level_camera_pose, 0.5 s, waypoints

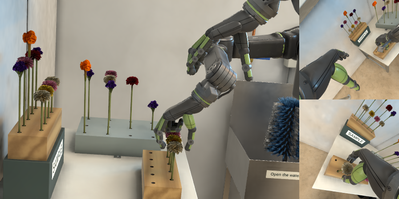R 106 461 1274, 1 100 -3, -99 2 17, 52, tips 15 13 125, 24 80 125, 7 80 126, -9 40 66, -22 39 59. L 168 204 1037, 0 100 0, 95 0 -31, 96, tips 15 12 123, 21 -106 124, 4 -106 125, -13 -107 122, -28 -104 102. Base. Camera 631, 2 26 97, 100 -8 0
R527615569501600497401502517052t500500500i500500500m500500500r500500500l500500500 L542551509500600500595500469096t500500500i500500500m500500500r500500500l500500500 B500500500

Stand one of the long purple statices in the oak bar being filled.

R526603570500600493403502525053i500501500m500501500
